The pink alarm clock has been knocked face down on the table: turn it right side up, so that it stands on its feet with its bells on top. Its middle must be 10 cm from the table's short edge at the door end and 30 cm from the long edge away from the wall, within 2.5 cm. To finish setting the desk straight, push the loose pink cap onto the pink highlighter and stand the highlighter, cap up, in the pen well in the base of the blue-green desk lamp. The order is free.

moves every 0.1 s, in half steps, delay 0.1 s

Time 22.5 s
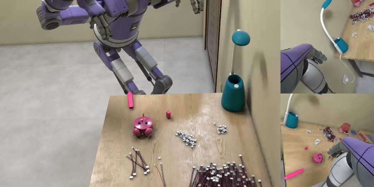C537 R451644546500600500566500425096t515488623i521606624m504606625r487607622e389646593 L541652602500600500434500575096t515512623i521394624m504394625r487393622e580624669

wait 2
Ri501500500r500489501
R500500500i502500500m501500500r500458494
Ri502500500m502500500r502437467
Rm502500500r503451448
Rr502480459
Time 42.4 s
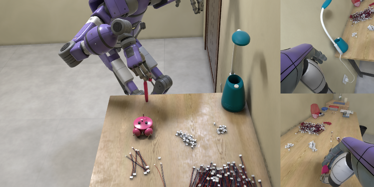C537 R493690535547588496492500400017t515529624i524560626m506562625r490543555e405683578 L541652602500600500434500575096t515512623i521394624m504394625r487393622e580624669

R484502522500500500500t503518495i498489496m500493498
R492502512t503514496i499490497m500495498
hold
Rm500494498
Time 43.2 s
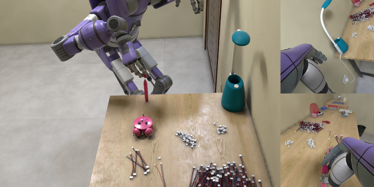C537 R489691539547588496492500400017t515529624i525560626m506562625r490543555e401679580 L541652602500600500434500575096t515512623i521394624m504394625r487393622e580624669

R499508497506506502500t503518495
R499514497506508502500
R499518496504506501500
R499520497504504501500
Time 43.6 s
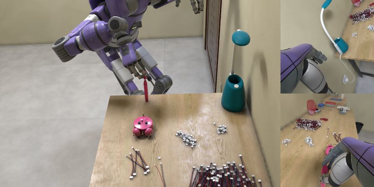C537 R489693538545589497487503401017t515529624i524560626m506562625r490543555e402680579 L541652602500600500434500575096t515512623i521394624m504394625r487393622e580624669

R498522499
R498522499500500500500
R500522500
R500520500
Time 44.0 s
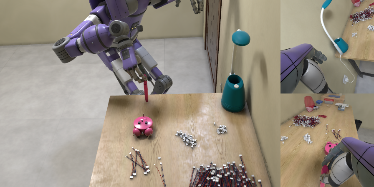C537 R489698538545589498487505401017t515529624i524560626m506562625r490543555e401681580 L541652602500600500434500575096t515512623i521394624m504394625r487393622e580624669

R500520500t503519494i498488496
R500522500t502522493i497487495m500493498
R500522500t502524491i497485494m500492497
R502524501t502525491
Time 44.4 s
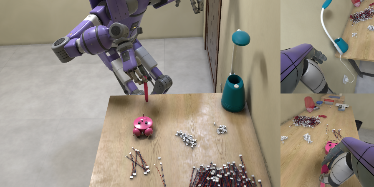C537 R489699538546589497487503401017t516529624i524560626m506561624r490543555e400682581 L541652602500600500434500575096t515512623i521394624m504394625r487393622e580624669

Rt501525491i497486495m500490496
Ri497486495
R499520502
R499516502
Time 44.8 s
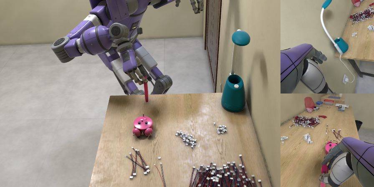C537 R489699538546589497486503401017t517529624i525560626m507561624r490543555e400682581 L541652602500600500434500575096t515512623i521394624m504394625r487393622e580624669

R502510501
R502500501
R502488501
R500476500
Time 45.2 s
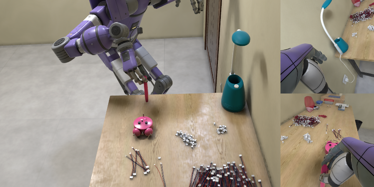C537 R489699538545589498486504401017t515529624i525560626m507561625r490543555e401682580 L541652602500600500434500575096t515512623i521394624m504394625r487393622e580624669

R500468500t503518495i497490497m499492497
R500470500t504517495
R500478500
R500488500i498489496
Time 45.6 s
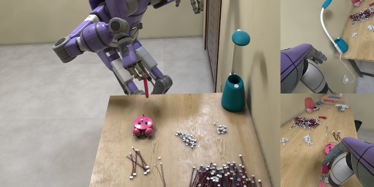C537 R489692538545589498486504401017t515529624i524561626m506561625r490543555e403680579 L541652602500600500434500575096t515512623i521394624m504394625r487393622e580624669

R500494500
hold
hold
R512494496501498498500t503516495i498490497m500494497
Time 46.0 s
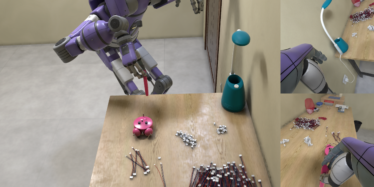C537 R489691538545589498487505401017t516529624i524561626m506561625r490543555e403680578 L541652602500600500434500575096t515512623i521394624m504394625r487393622e580624669

R526490492499494496500t502514496i498491497m500495497
R547482487500490494500t502512497i498492497m500496498
R566476483500486494500t502511497
R585468477499480491500t502510498i499493498
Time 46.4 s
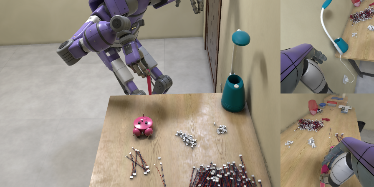C537 R496688536548588501492505400018t516529624i524561626m506561624r490543555e414685573 L541652602500600500434500575096t515512623i521394624m504394625r487393622e580624669

R594464476498478489500
R598462476498478487500t502511497
R599464474498480487500t502513497i498492498
R597464473498480487500i498492497
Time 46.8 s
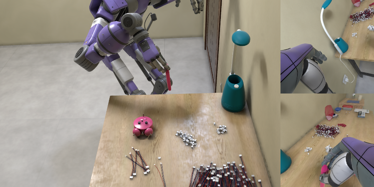C537 R517680532554584509509505401018t516528624i525561626m506561624r490543555e435687567 L541652602500600500434500575096t515512623i521394624m504394625r487393622e580624669

R597464473498478487500t502512497
R597464473498478487500
R596464475498480487500
R596468475500480487500
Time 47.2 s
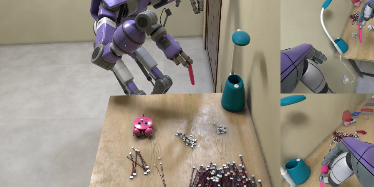C537 R539672526559579518526503403018t516528624i524561626m506561624r490543555e454683564 L541652602500600500434500575096t515512623i521394624m504394625r487393622e580624669

R591474477500482489500
R584486479500484489500
R581494482500488489500
R569502485499490491500
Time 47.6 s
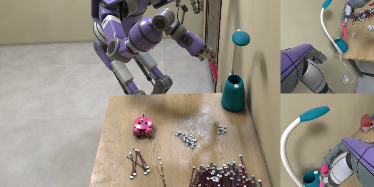C537 R559667522561574527539501408018t516528624i524561626m506561624r490543555e471677566 L541652602500600500434500575096t515512623i521394624m504394625r487393622e580624669

R558506487498492493500
R539508491499496496500
R523506495499498497500
R510502497t502510497i499493498m500496499
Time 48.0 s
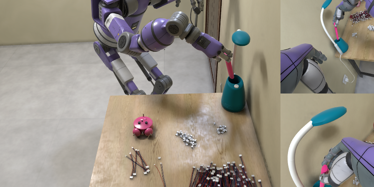C537 R570668521562572530545499411018t516528624i524561626m506561624r490543555e478673568 L541652602500600500434500575096t515512623i521394624m504394625r487393622e580624669

R503502499t502508498i499494498m500497499
hold
Rr500500501
hold
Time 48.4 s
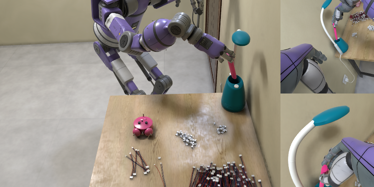C537 R571668521562572530545498411018t516528624i525561626m506561625r490543555e479673568 L541652602500600500434500575096t515512623i521394624m504394625r487393622e580624669

hold
R500504500t501507498i498495498m500498499
R503510499t501506499i498495499r500499501
R508518503499498504500m500499499r500499502
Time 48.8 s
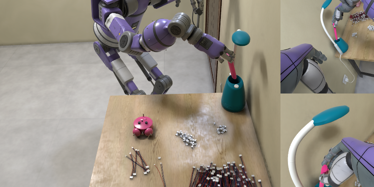C537 R571669521562572530545498411019t516528624i524561625m506561624r490543556e479674568 L541652602500600500434500575096t515512623i521394624m504394625r487393622e580624669

R514528507497498508500t501506499i499496499
R522536510494500511500t501505499m500499500r500500502
R525544513493500514500
R524548515491500518500r500499501
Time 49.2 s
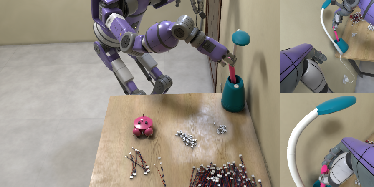C537 R574675522558577528545498411019t516527625i524561626m506562625r490542559e482675569 L541652602500600500434500575096t515512623i521394624m504394625r487393622e580624669

R525550513489500519500r500499501
R521546512489500517500
R516540508490500516500e511500506
R509532505494500511500
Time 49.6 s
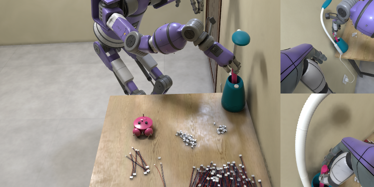C537 R579686525546586522546498411019t516527625i524561626m506562625r490541560e486676572 L541652602500600500434500575096t515512623i521394624m504394625r487393622e580624669

R503522503498500506500
R503516503
R502508501
hold
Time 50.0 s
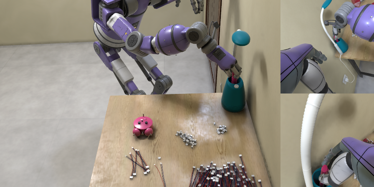C537 R580691525543588520546498411019t516527625i524561626m506562625r490541560e486677572 L541652602500600500434500575096t515512623i521394624m504394625r487393622e580624669

hold
R498502499t500503500i500498500m500499500
Rt501500500i500499500m500499500
R498500499t500499500i500501500m500501500
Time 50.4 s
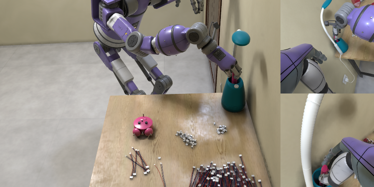C537 R579691525543588520546498411020t516527625i524562626m506562625r490541560e486677572 L541652602500600500434500575096t515512623i521394624m504394625r487393622e580624669

Rt500498500i500502500m500502500
R498494499t500498500i500503500m500503500
R494488498t500497500i500503500m500504500
R484482492497498501500t499493499i500510499m500509500r500499502
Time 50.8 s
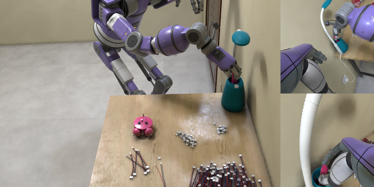C537 R579690525543588520546498411024t517525625i524564626m506564625r490541560e485676572 L541652602500600500434500575096t515512623i521394624m504394625r487393622e580624669

R469480487497494503500t499488499i500515499m500513500r500499504
R449486482494490504500t499485500i500517500m500517501r500499504
R433498478494484506500t499483500i500517500m500517500r500500503
R420512473490480509500t500483500i500517500m500518500r500500502
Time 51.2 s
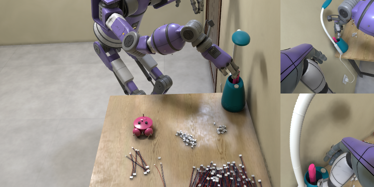C537 R570687522540590519551496414056t515511624i524582626m506581626r490540564e478677568 L541652602500600500434500575096t515512623i521394624m504394625r487393622e580624669

R411520470488478510500t500484500i500517500m500517500
R409526469487476512500t500485499i500515499m500516500r500500501
R407526469487476512500
R410526472490476511500t500497499
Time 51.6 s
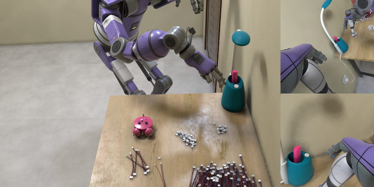C537 R551692515529594516565493425096t515490624i524604625m506603626r490540566e464681565 L541652602500600500434500575096t515512623i521394624m504394625r487393622e580624669

R408526471490476511500
R406526471487476512500e438502495
R408526471487476512500e442498496
R411526470488476510500
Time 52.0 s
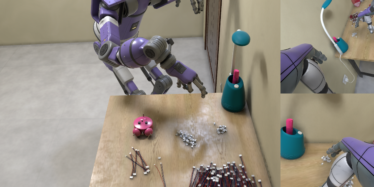C537 R530697508518598511578493438096t515489623i524604625m506605625r490540566e451682564 L541652602500600500434500575096t515512623i521394624m504394625r487393622e580624669

R411528470488476510500
R410526472487476512500
R408526473487476512500
R408526471487476512500
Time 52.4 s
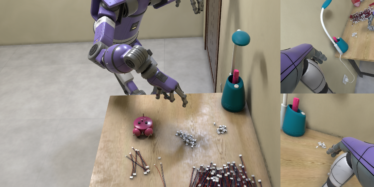C537 R510703502509600504589494454096t515489623i524604625m506605625r490540566e441682564 L541652602500600500434500575096t515512623i521394624m504394625r487393622e580624669

R410526472487476512500
R418526475490478511500
R433520480490482509500
R450512484494488506500
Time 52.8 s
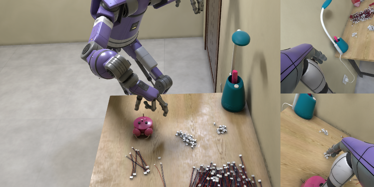C537 R491709495501600496596498470096t515488623i524604625m506605625r490540566e435681565 L541652602500600500434500575096t515512623i521394624m504394625r487393622e580624669

R469508491496492505500
R487504495
hold
R500500500
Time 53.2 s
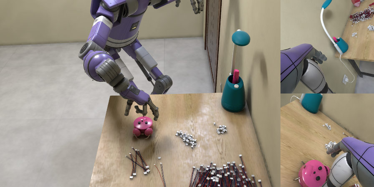C537 R485710493498600493597500476096t515488623i524604625m506605625r490540566e434680565 L541652602500600500434500575096t515512623i521394624m504394625r487393622e580624669

hold
hold
hold
hold
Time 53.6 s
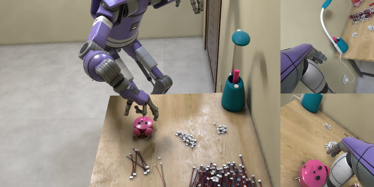C537 R485710494498600493597500475096t515488623i524604625m506605625r490540566e434680565 L541652602500600500434500575096t515512623i521394624m504394625r487393622e580624669

hold
hold
hold
hold
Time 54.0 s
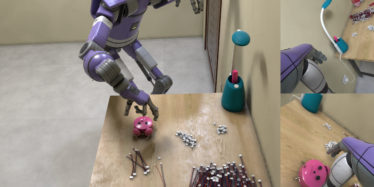C537 R485710494498600493597500475096t515488623i524604625m506605625r490540566e434680565 L541652602500600500434500575096t515512623i521394624m504394625r487393622e580624669

hold
hold
hold
hold
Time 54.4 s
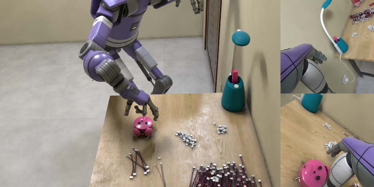C537 R485710494498600493597500475096t515488623i524604625m506605625r490540566e434680565 L541652602500600500434500575096t515512623i521394624m504394625r487393622e580624669

R501506503
R501514503
R502522505
R502530507
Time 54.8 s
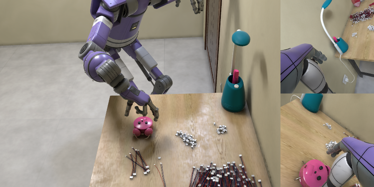C537 R485712494498600493597500475096t515488623i524604625m506605625r490540566e433682565 L541652602500600500434500575096t515512623i521394624m504394625r487393622e580624669

R502534505
R501534503
R502530501
R500524500
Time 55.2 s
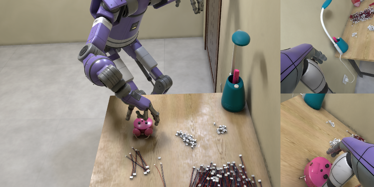C537 R486720495498600493597500475096t515488623i524604625m506605625r490540566e433685566 L541652602500600500434500575096t515512623i521394624m504394625r487393622e580624669

R500518500
R500510500
R500504500
hold
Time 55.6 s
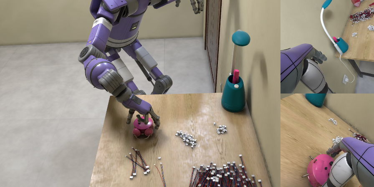C537 R486723495498600493597500475096t515488623i524604625m506605625r490540566e433686567 L541652602500600500434500575096t515512623i521394624m504394625r487393622e580624669

hold
hold
hold
hold
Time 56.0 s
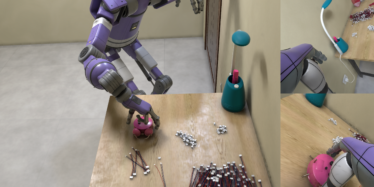C537 R486723495498600493597500475096t515488623i524604625m506605625r490540566e433686567 L541652602500600500434500575096t515512623i521394624m504394625r487393622e580624669

Rt500507501i500497501m500497500
Rt500509501i500495501m500495500
Rt500508501i500496500
Rt500506500m500495500
